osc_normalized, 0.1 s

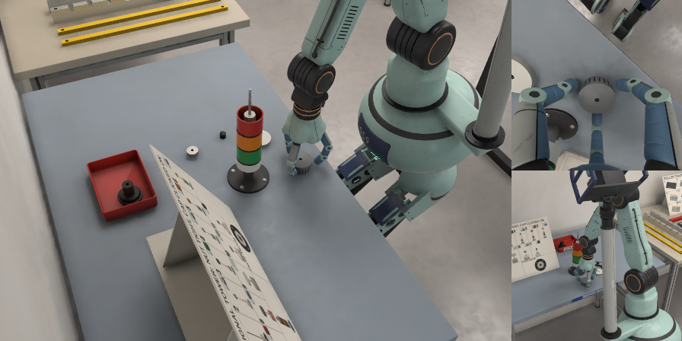R 297 71 803, 0 0 -100, -14 99 0, 65, tips 0 -40 147, 35 21 147, -35 21 147. Base. Camera 769 804 1712, -29 -61 -74, -91 41 2

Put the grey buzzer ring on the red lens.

[0.000, 0.000, 0.000, 0.000, 0.000, 0.000, 0.17, 0.000, 0.035, 0.000, -0.030, -0.020, 0.000, 0.028, -0.015, 0.000, 0.000, 0.000, 0.000]
